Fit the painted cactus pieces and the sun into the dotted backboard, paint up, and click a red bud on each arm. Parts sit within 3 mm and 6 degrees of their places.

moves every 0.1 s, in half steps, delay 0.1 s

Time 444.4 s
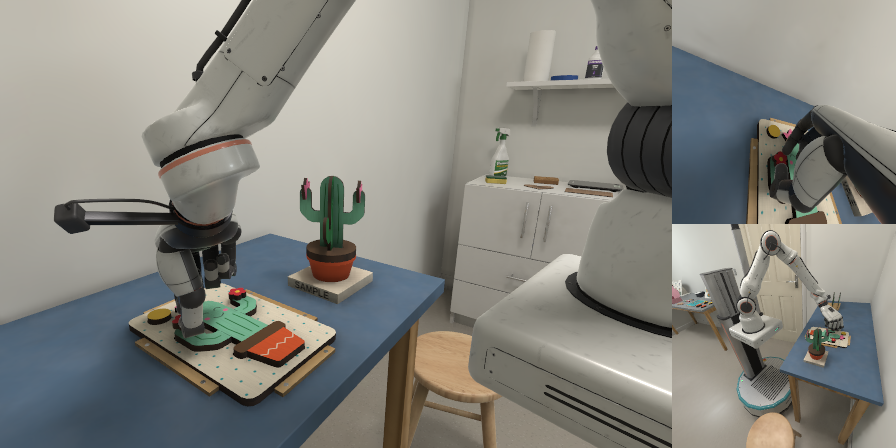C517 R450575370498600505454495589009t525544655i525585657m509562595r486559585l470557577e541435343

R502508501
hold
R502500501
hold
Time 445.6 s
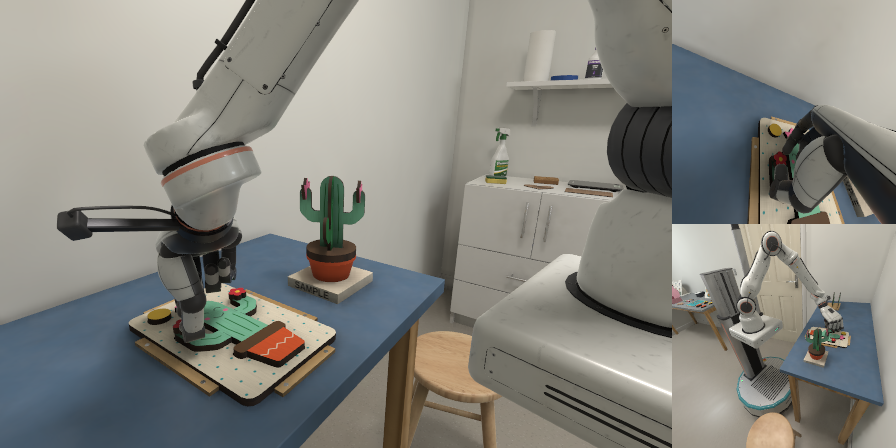C517 R450576370498600505454495589011t525542655i525587657m509562595r486558585l469557577e540436343

Rm500500508r500497505l500500502
Rm500500506r500498504l500500502
Rr500500503l500500502
Rr500501502l500500502
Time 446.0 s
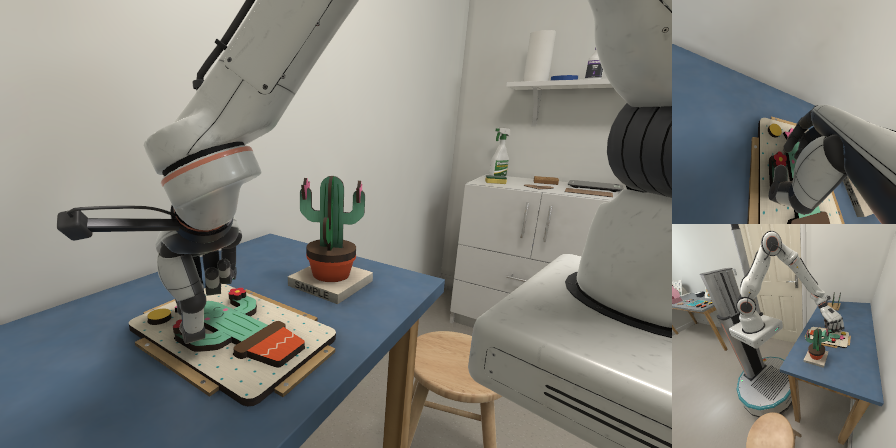C517 R450576370498600505454495589015t525541655i524592657m509562604r486556591l469557580e540436343

Rm500500501r500501502l500500502
Rr500501502l500500502
R503492499l501500502
R503484499
R505484494l501499501
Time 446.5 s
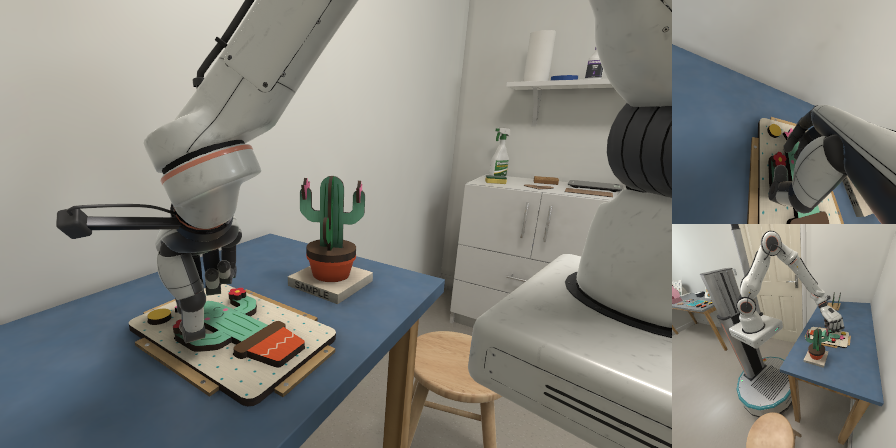C517 R450574370498600505454495589015t525541655i524592657m509562605r486557594l470557583e541435343

R509488486l500499501
R511494481l500499501
R511500481
R510506487
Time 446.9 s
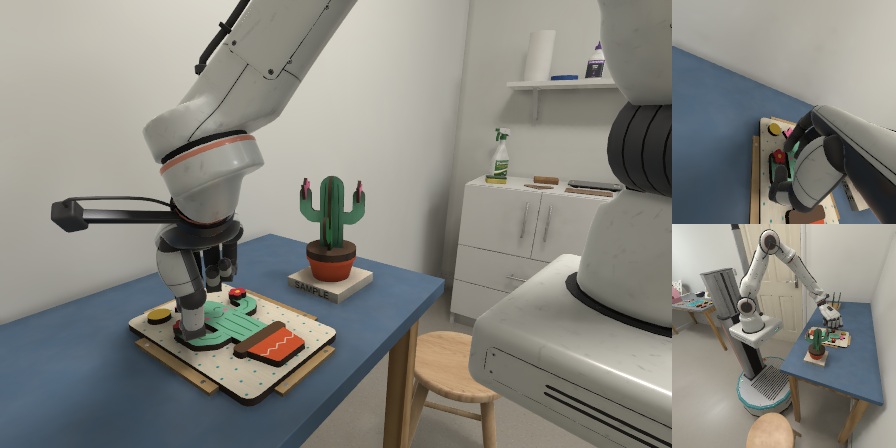C517 R452573366497600505454495589015t525541655i524592657m509562605r486557594l470555584e543434341

R506510496
R503516499
R502522501
R503526499
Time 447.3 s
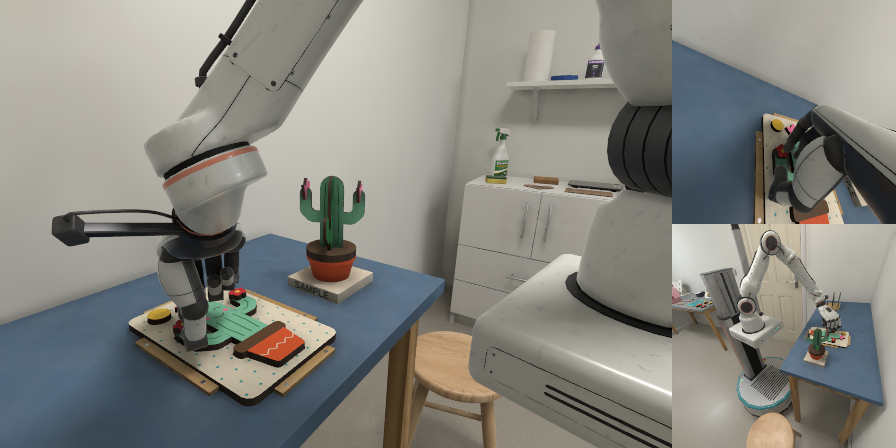C517 R452576365497600505455494589014t525541655i525591655m509562605r486557594l470555584e541435341

R504532500
R505530498
Ri499503506
Ri499504508
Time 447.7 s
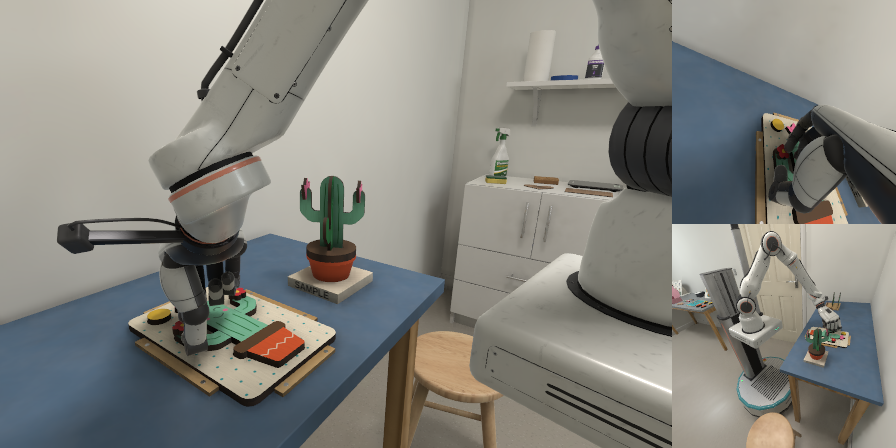C517 R452577366496600505455493589014t525541655i525590651m509562605r486557594l470555584e540436341

R504526495i498504508
Ri498505509
R504510495i498506510
R507490494i498507510
R511464496i498507508
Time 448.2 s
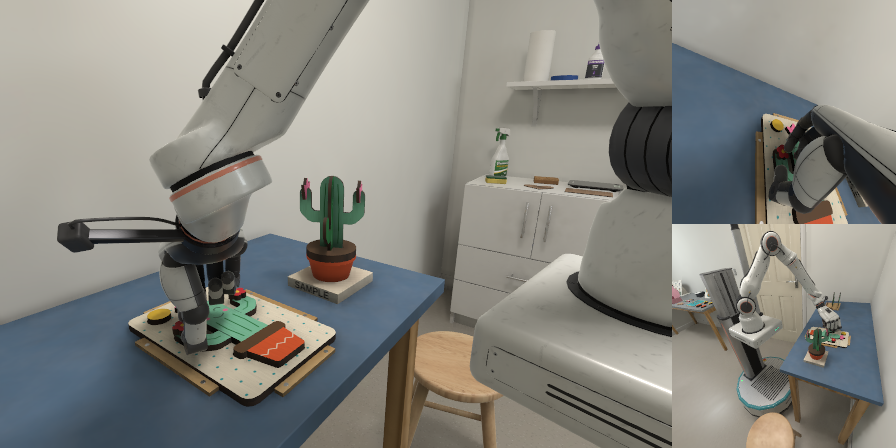C517 R452576365496600505455493589014t525541655i525591657m509562605r486557594l470555584e542435341

R518436500
R535420496i500499498
R556424493i501496495
R559438492i501496495
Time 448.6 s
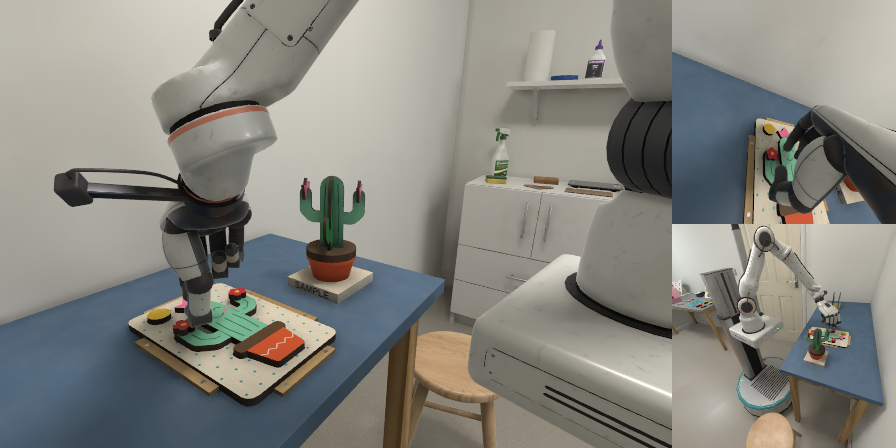C517 R458563364497600505454494589016t525541655i523595661m509562605r486557594l470555584e556427341

R554446494
R537464497
R516486499
hold
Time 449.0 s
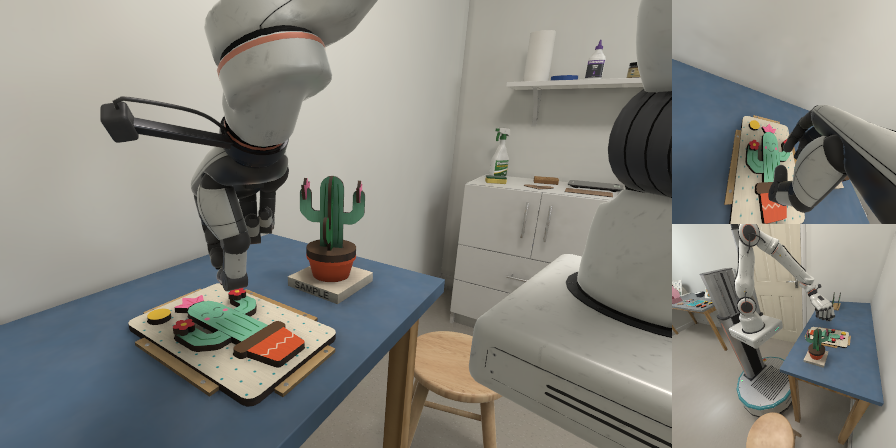C517 R467553363497600505454494589015t525541655i524592657m509562605r486557594l470555584e566423342

hold
hold
hold
hold
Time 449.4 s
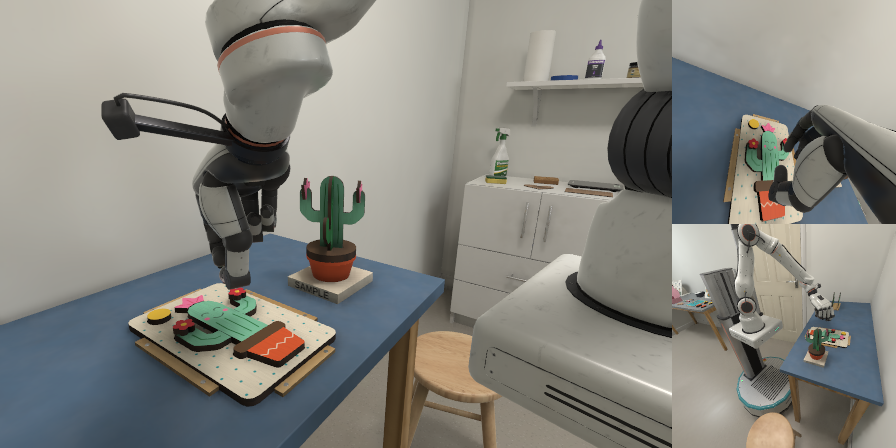C517 R467553363498600505454495589015t525541655i524592657m509562605r486557594l470555584e566423342

R501498503
hold
hold
hold
hold
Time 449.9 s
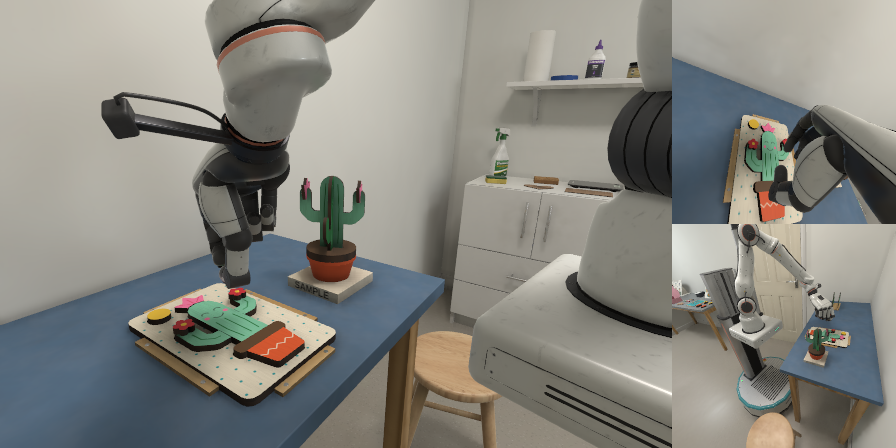C517 R467553363498600505454495589015t525541655i524592657m509562605r486557594l470555584e566423342

hold
hold
hold
hold
